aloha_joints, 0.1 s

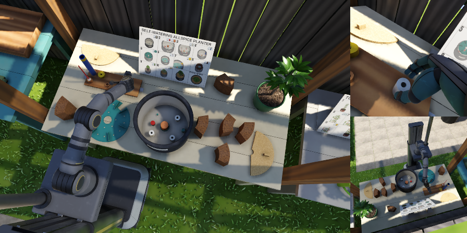R joints 3 69 -10 64 68 30 -51, 657 0 62, -6 35 -94, 100 -1 -7, 42, tips 12 12 105, 18 66 106, 4 67 105. Torso joints 578. Base. Camera 128 -434 1395, 27 7 -96, 23 -97 0
[0.048, 1.203, -0.178, 1.110, 1.179, 0.518, -0.895, 0.52, 0.012, 0.012, 0.105, 0.018, 0.066, 0.106, 0.004, 0.067, 0.105, 0.578, 0.000, 0.000, 0.000]

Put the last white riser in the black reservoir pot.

[0.061, 1.244, -0.160, 1.082, 1.189, 0.502, -0.917, 0.39, 0.012, 0.018, 0.105, 0.018, 0.061, 0.106, 0.004, 0.062, 0.105, 0.578, 0.000, 0.000, 0.000]
